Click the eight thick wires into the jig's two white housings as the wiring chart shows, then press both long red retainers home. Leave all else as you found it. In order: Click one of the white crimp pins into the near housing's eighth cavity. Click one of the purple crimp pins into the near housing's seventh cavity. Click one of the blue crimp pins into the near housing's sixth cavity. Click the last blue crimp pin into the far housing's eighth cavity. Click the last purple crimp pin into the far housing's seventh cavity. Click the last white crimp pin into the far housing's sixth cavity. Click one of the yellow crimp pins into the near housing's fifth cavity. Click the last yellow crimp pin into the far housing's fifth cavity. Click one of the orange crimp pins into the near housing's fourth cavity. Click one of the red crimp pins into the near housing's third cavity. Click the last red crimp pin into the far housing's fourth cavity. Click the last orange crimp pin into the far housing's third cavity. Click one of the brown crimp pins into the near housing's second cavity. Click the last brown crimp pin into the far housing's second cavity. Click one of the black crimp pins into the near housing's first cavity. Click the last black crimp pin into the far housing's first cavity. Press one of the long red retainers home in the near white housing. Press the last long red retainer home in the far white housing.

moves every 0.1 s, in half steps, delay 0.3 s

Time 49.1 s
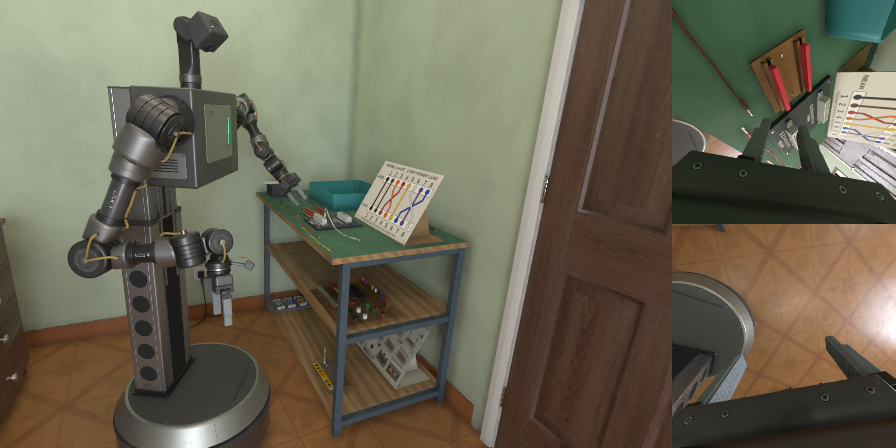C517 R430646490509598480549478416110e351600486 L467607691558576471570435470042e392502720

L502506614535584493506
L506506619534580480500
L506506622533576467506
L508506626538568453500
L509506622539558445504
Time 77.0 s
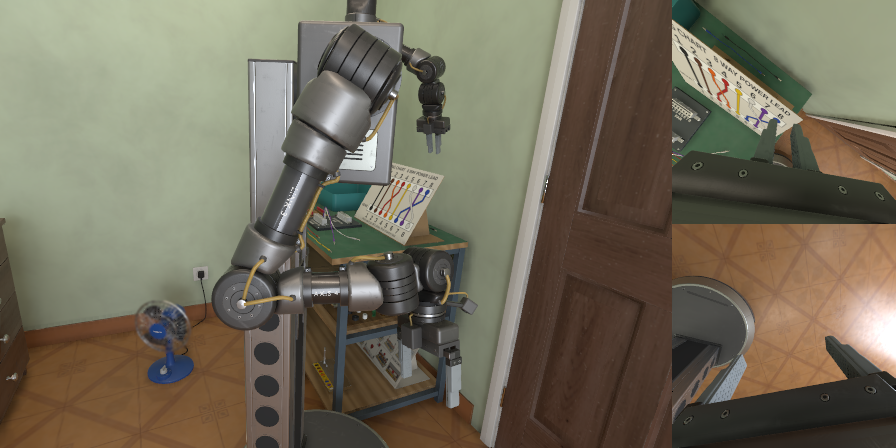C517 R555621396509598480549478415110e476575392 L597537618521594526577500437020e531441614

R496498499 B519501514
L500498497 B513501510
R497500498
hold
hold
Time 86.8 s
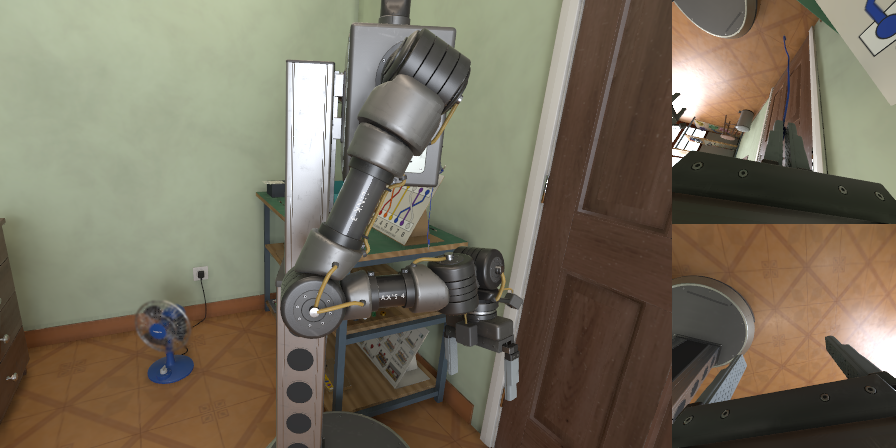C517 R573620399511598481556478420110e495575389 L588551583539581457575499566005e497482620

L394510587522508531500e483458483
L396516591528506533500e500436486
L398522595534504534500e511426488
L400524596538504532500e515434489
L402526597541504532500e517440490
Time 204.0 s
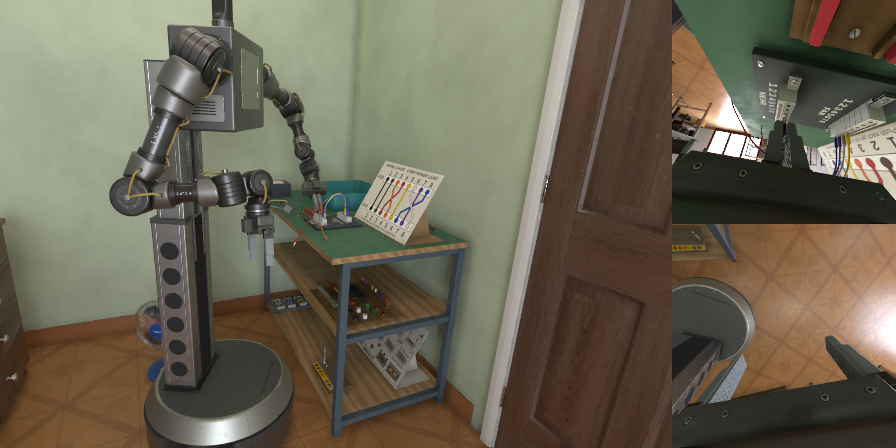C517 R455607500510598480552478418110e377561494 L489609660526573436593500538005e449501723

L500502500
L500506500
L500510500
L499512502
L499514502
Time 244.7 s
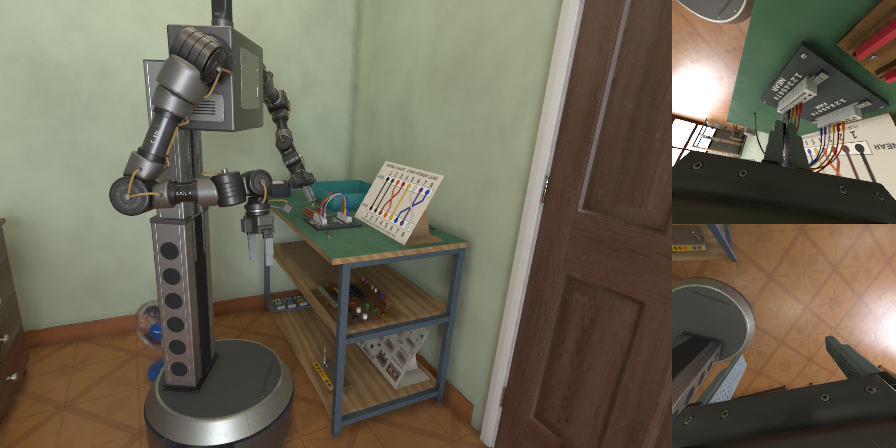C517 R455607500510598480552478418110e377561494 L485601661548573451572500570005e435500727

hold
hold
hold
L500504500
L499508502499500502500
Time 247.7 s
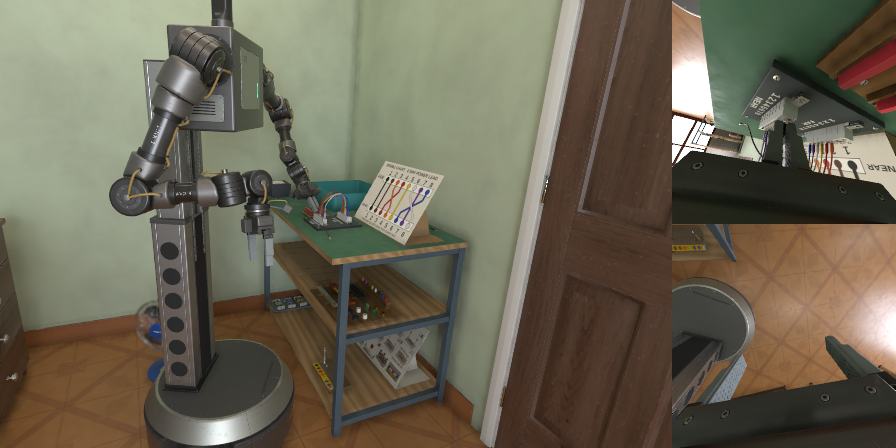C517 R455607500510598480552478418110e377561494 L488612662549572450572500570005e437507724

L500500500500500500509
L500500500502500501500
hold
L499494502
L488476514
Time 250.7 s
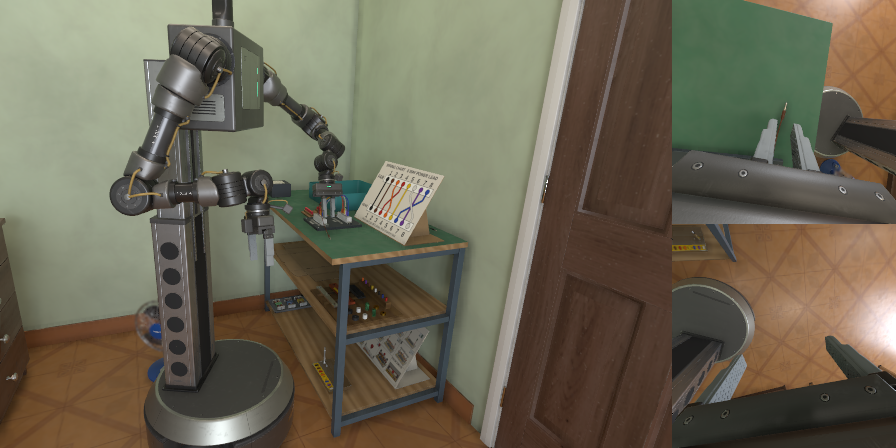C517 R455607500510598480552478418110e377561494 L500607614509593465404499472020e479522696

hold
L500500500500500500500
hold
hold
L499516494482500494504
L500534490465500490500
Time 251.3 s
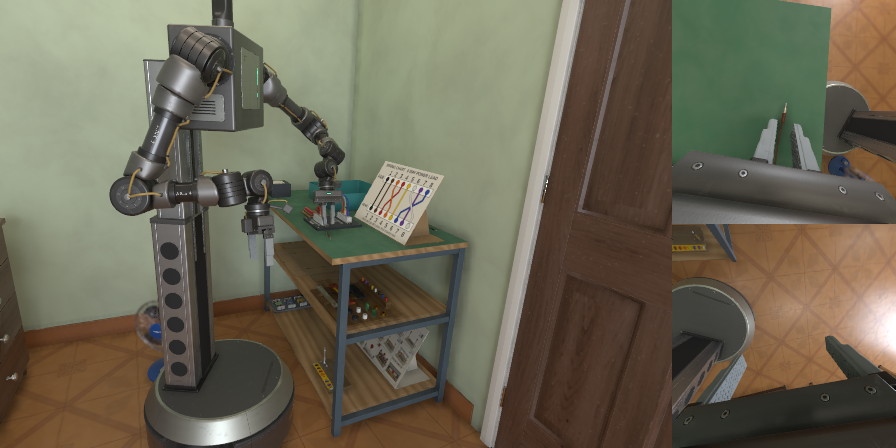C517 R455607500510598480552478418110e377561494 L500611614509593465404499473020e479524695

L502542494464500489500
L505538493471500489500
L506528492483500493500
L503520490492500497500
L503514490
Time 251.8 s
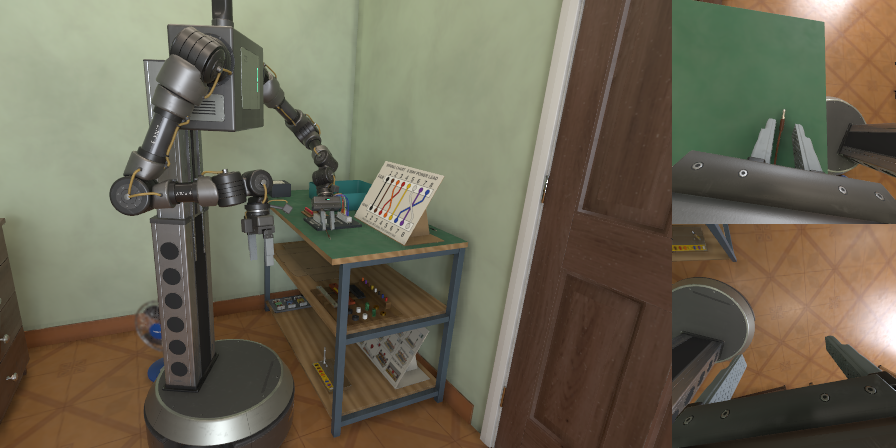C517 R455607500510598480552478418110e377561494 L501618612514583447404500474024e468529699

L501512496500500500476
L501506498
hold
hold
hold
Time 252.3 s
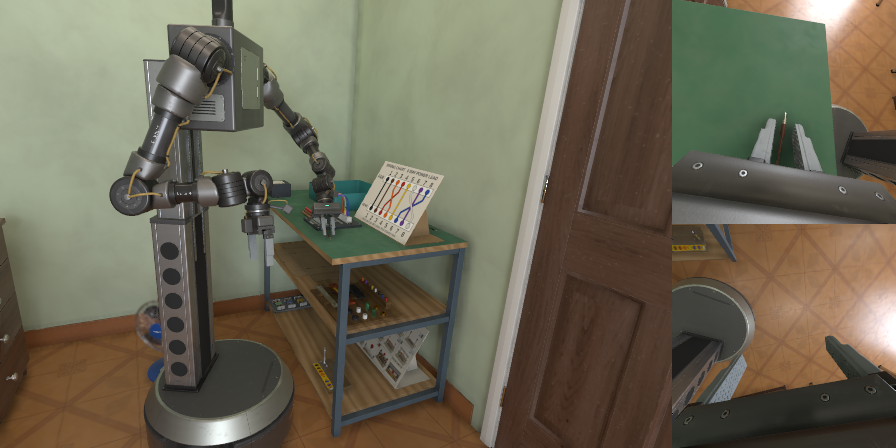C517 R455607500510598480552478418110e377561494 L501622611515581444403500474024e467532698

hold
L498500499
hold
hold
hold
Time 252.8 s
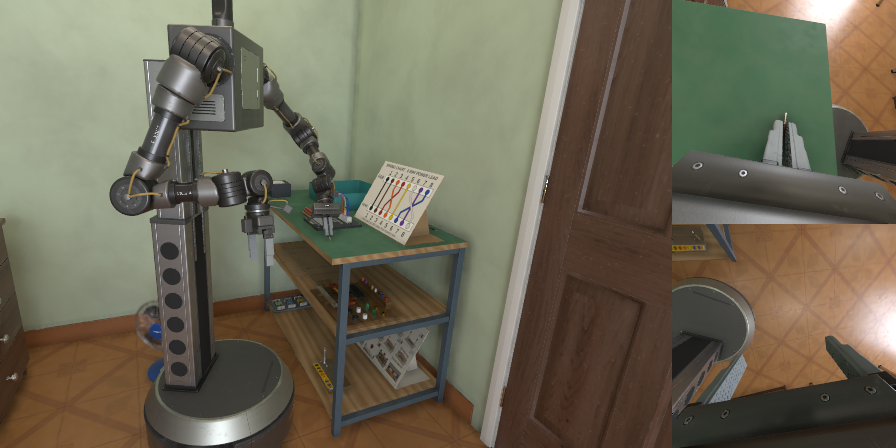C517 R455607500510598480552478418110e377561494 L501622611515581444404500474005e467532698

L495476507513498502500
L488446516525492503500
L486420534525470510500
L485406548516446519500
L487400560503428524500
L488400568491418523500e478430558
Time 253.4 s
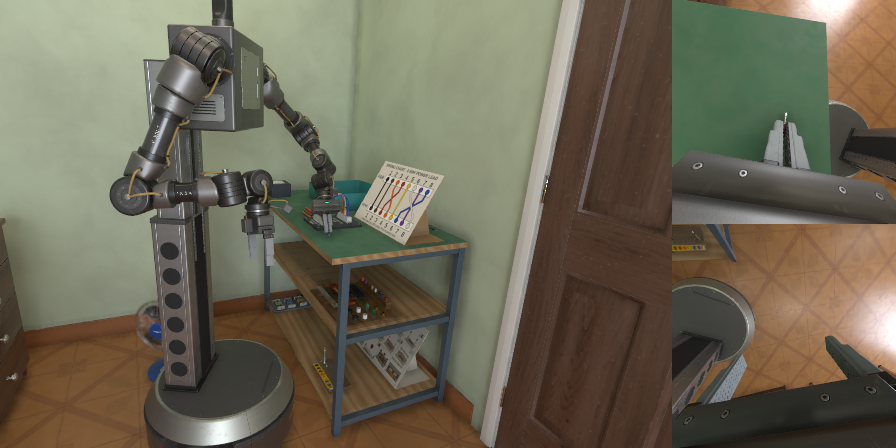C517 R455607500510598480552478418110e377561494 L500615612516587453405501470005e469527701

L492408577477410525500
L496416585469404527500
L503428593458402531500
L510440600451404531500
L516454605446406535500
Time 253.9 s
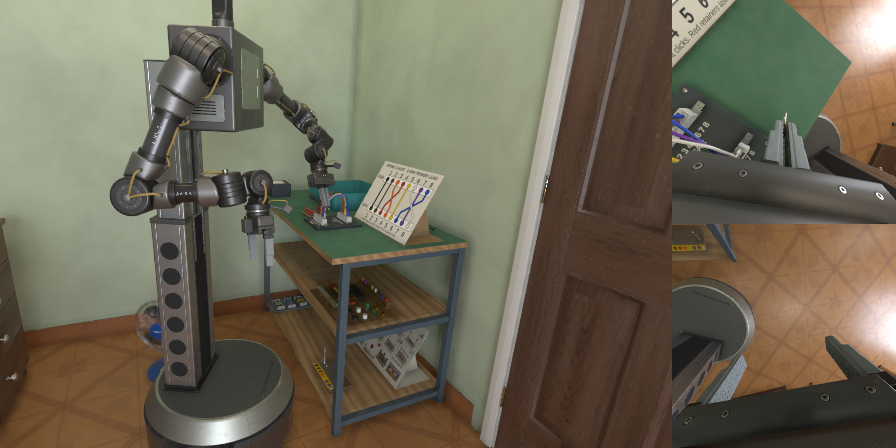C517 R455607500510598480552478418110e377561494 L497591629526589462446480418005e460509716

L521464606443410538500
L524476601442412540500
L526490597443414543500
L530506592442416547500
L531518588442418550500
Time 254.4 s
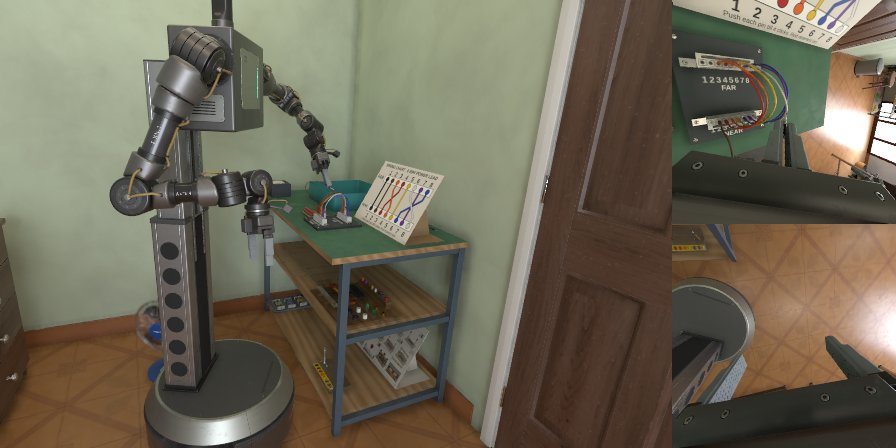C517 R455607500510598480552478418110e377561494 L500578654535579450530440426005e439488729

L530532578445420554500
L530544565447420561500
L525562537450422563500
L520576509456426565500
L515582479469442557500e539562479
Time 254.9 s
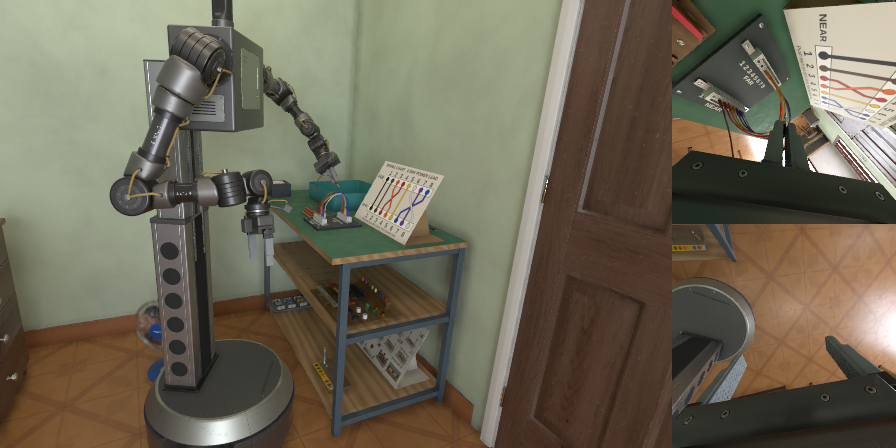C517 R455607500510598480552478418110e377561494 L508582676543569442585448501005e437488729

L515576462482458546500
L512560467491478526500
L504546481
L501524496500498503500
hold
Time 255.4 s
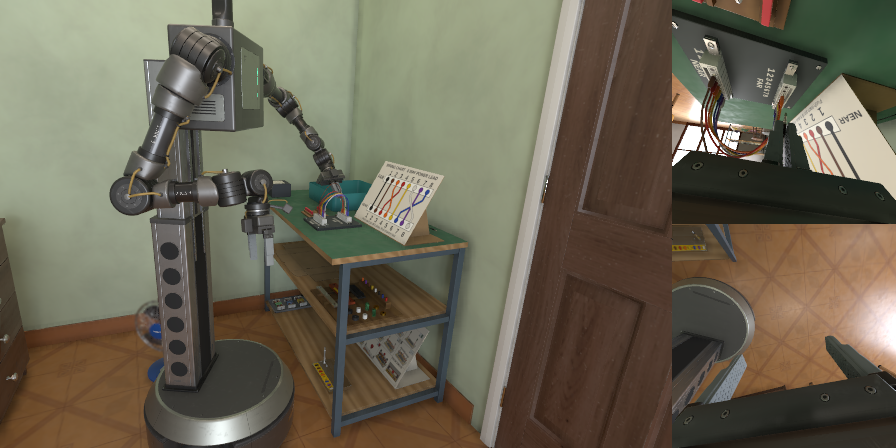C517 R455607500510598480552478418110e377560494 L513600674539572443583498555005e445503724

hold
hold
hold
hold
L500504500
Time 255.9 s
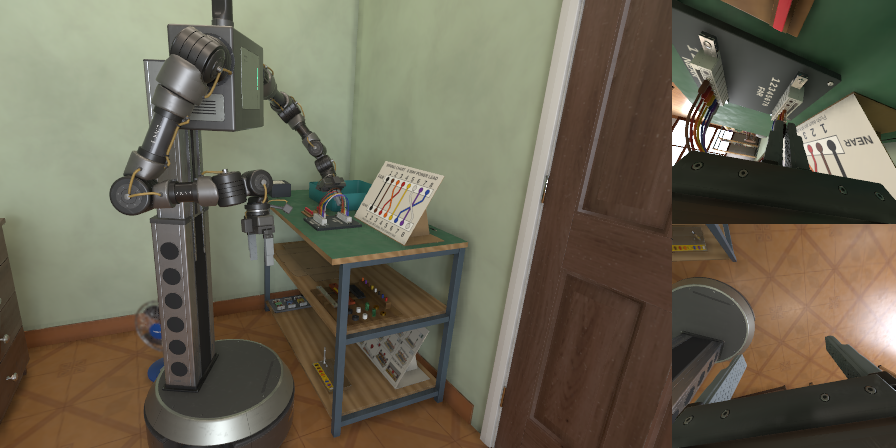C517 R455607500510598480552478418110e377560494 L513605673539573443582501557005e446505723

L499508502501500498500
L499512502
L500512500
L500510500
L500510500
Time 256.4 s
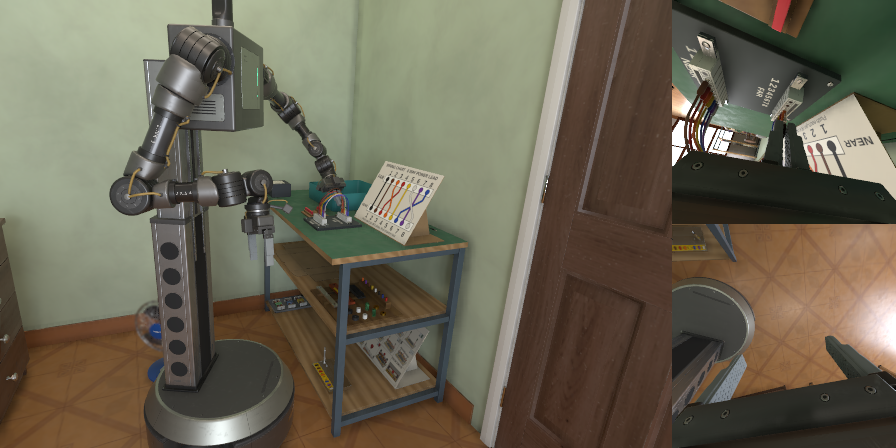C517 R455607500510598480552478418110e377560494 L513606673539573444583500556005e446506723

L500510500
L500508500
L500504500
hold
hold
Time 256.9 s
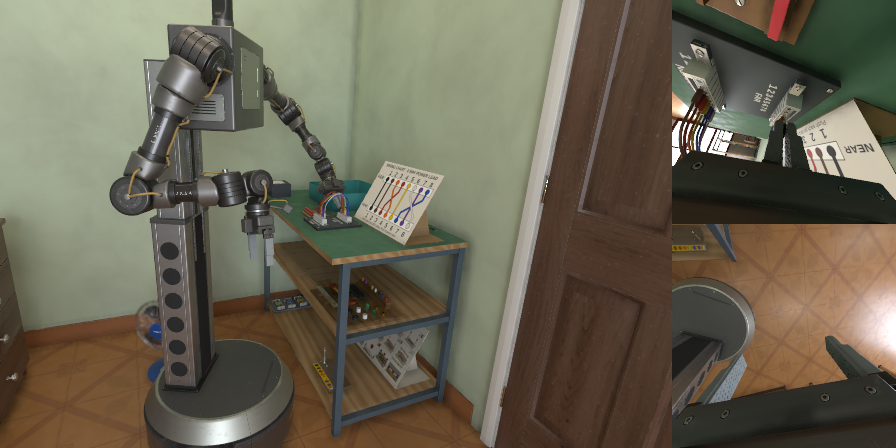C517 R455607500510598480552478418110e377560494 L513609673539573444582500557005e447508722

hold
L500504500
L500508500
L499512502
L499514502
L499514502
L498514503
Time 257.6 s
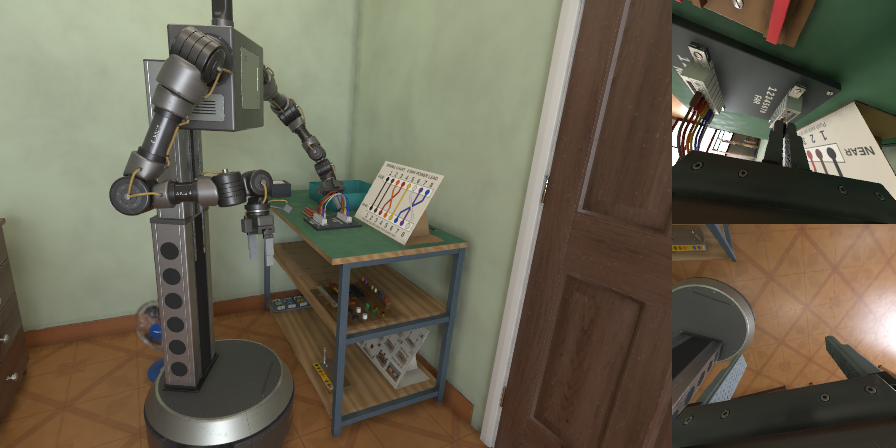C517 R455607500510598480552478418110e377560494 L513609673539573443583500556005e447509721

L498518503
L497520505
hold
hold
L499506502502500501500
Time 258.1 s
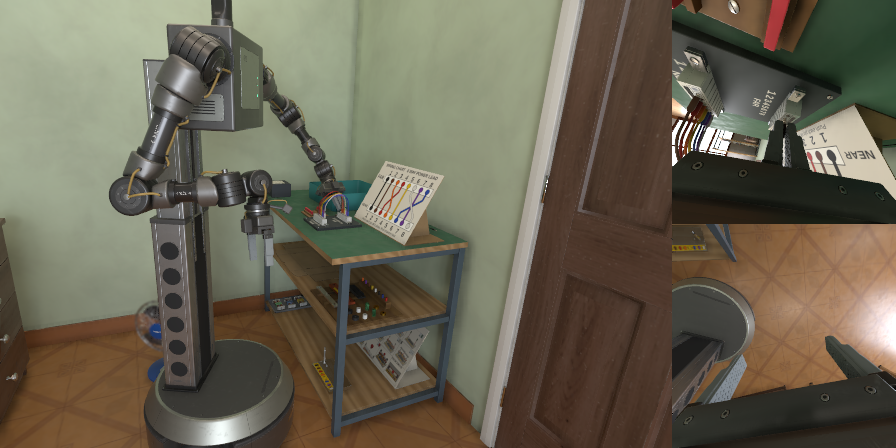C517 R455607500510598480552478418110e377560494 L513611674540572443583499556005e447510721

L500500500500500500510
L500500500500500500509
hold
hold
L499494502
L494476515502504497500
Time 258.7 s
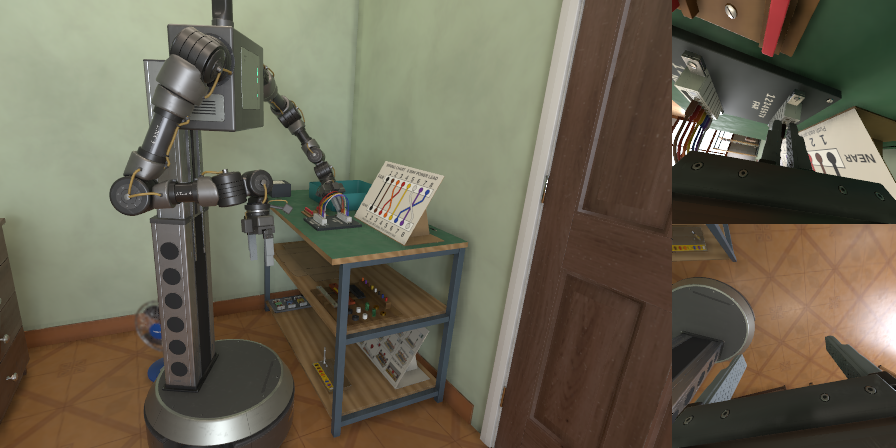C517 R455607500510598480552478418110e377561494 L513612674540572443583499556015e447510721

L494454535509510491507
L521432557524528473500
L553416567538546453511
L577406572551558443500
L583408566556562442506
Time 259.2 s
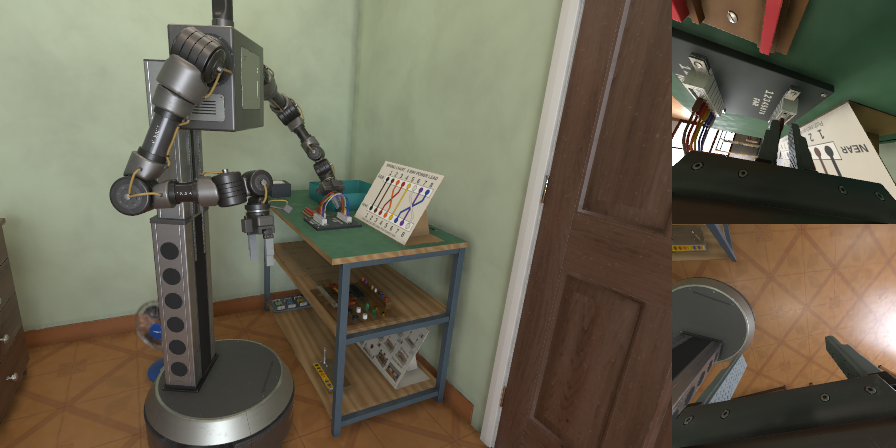C517 R455607500510598480552478418110e377560494 L512606678540572444585493552021e445503724

L586408566558564443500
L586408566559566444507
L586406566563566446500
L584406562566564449506
L584404562568564450500
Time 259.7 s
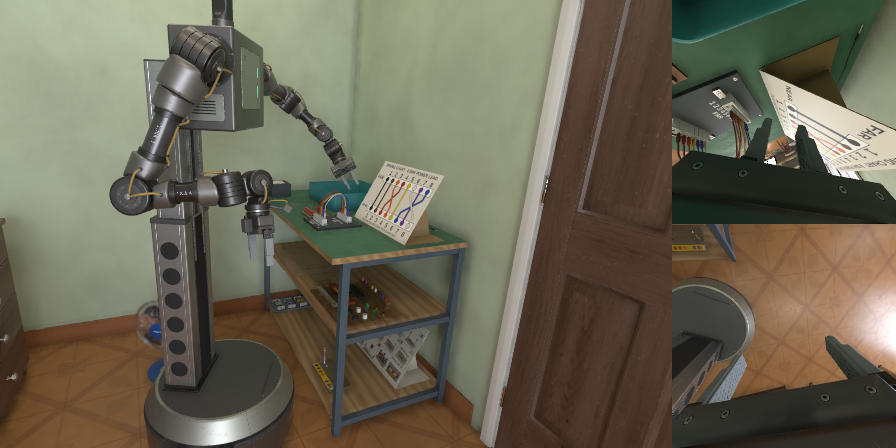C517 R455607500510598480552478418110e377560494 L532583695549573454580440490040e446492726

L580406560569564455506
L581408558572564458500
L581408558573564459507
L580410557574564462500e556468483
L575412556574562465504
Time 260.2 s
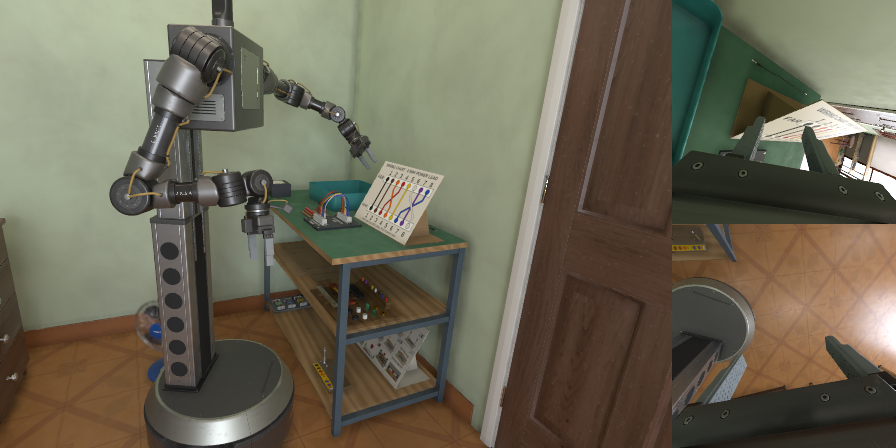C517 R455607500510598480552478418110e377560494 L553559711558573465526443422052e454486725

L570428550568556470500
L561452541559548476500
L545490522538530485500
L526520509
L510524500506502499500
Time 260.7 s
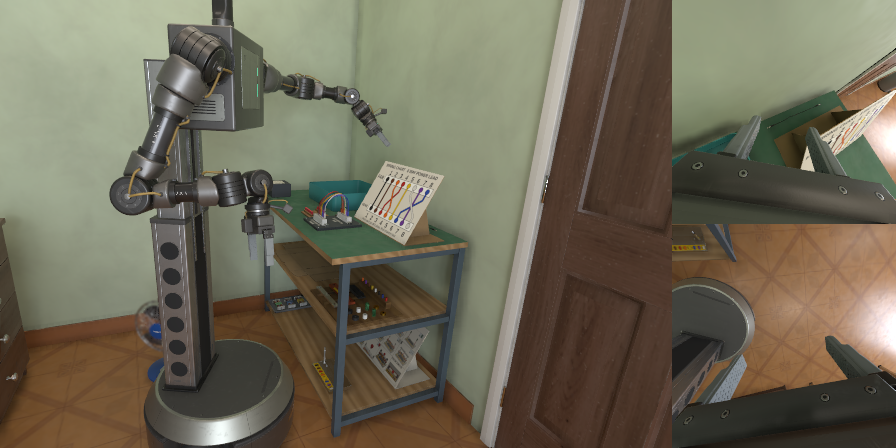C517 R455607500510598480552478418110e377560494 L572538725566572477467500405063e468479719

L503510500
hold
hold
hold
R500502500 L500504500
